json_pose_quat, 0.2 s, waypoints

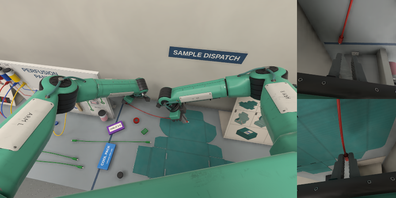R 483 -276 84, -23 -53 -82, 91 -41 1, 10. L 692 45 68, 30 47 -83, -84 55 1, 22. Base. Camera 132 -14 758, 62 -10 -78, -17 -99 0
{"right": {"position": [0.483, -0.276, 0.084], "rotation": [0.169, 0.803, 0.514, -0.250], "gripper": 0.010}, "left": {"position": [0.692, 0.045, 0.068], "rotation": [0.257, -0.454, 0.841, 0.144], "gripper": 0.022}, "base": [0.000, 0.000, 0.000]}

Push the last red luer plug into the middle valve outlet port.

{"right": {"position": [0.483, -0.276, 0.085], "gripper": 0.000}, "left": {"position": [0.692, 0.044, 0.061], "rotation": [0.258, -0.452, 0.842, 0.142]}}
